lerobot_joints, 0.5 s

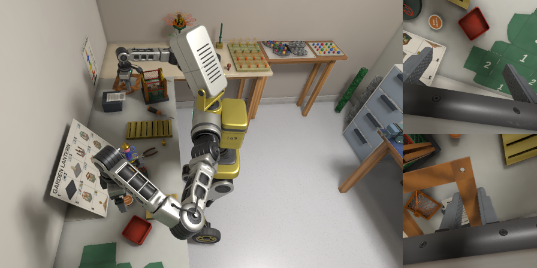R joints 88 54 -77 81 87 -101 23, 503 -346 1004, 0 1 -100, -4 100 1, 24. L joints 143 78 -113 107 -71 115 -130, 335 396 1139, 0 0 -100, -33 94 0, 110. Torso joints 406. Base. Camera 87 781 1925, -2 -65 -76, -100 -4 5
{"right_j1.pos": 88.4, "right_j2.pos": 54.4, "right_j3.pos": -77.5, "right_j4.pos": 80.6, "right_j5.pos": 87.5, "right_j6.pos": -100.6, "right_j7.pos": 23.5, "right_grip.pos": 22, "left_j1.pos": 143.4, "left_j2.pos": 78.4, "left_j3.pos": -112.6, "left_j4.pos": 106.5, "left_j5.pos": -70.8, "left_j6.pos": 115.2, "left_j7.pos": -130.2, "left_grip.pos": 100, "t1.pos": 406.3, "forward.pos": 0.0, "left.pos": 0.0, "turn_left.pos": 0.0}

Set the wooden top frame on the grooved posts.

{"right_j1.pos": 87.8, "right_j2.pos": 59.8, "right_j3.pos": -75.9, "right_j4.pos": 81.4, "right_j5.pos": 87.1, "right_j6.pos": -101.8, "right_j7.pos": 40.6, "right_grip.pos": 13, "left_j1.pos": 143.4, "left_j2.pos": 78.4, "left_j3.pos": -112.6, "left_j4.pos": 106.6, "left_j5.pos": -70.8, "left_j6.pos": 115.2, "left_j7.pos": -130.2, "left_grip.pos": 100, "t1.pos": 406.4, "forward.pos": 0.0, "left.pos": -0.1, "turn_left.pos": 0.0}
